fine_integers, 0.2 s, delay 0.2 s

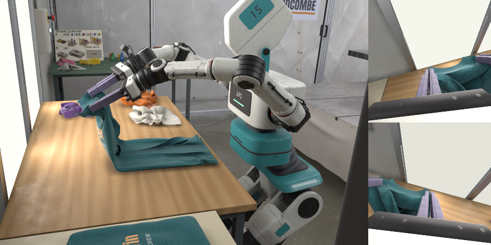R 716 -102 241, 86 15 -49, 18 -98 0, 7. L 715 89 241, 86 -15 -48, -17 -98 0, 4. Base. Camera 735 1273 606, -26 -91 -34, -96 26 3
71613,-10178,24075,-26244,-2342,-15445,684,71450,8950,24063,26222,-2295,15466,375,0,0,0

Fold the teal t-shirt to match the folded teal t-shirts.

71521,-10184,24157,-26239,-2346,-15463,740,71347,8991,24219,26214,-2303,15483,174,-9374,0,0
